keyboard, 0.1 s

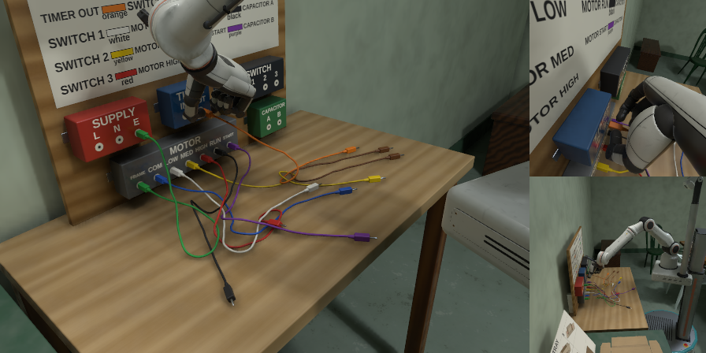R -135 340 907, -31 89 33, 71 -1 70, 8, tips 24 46 155, 26 87 156, 9 63 96, -14 59 86, -31 57 77. Base. Camera 497, -2 48 88, 100 4 0

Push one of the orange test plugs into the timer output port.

> middle 0 -1 2 ring 0 -1 3 little 0 -1 3
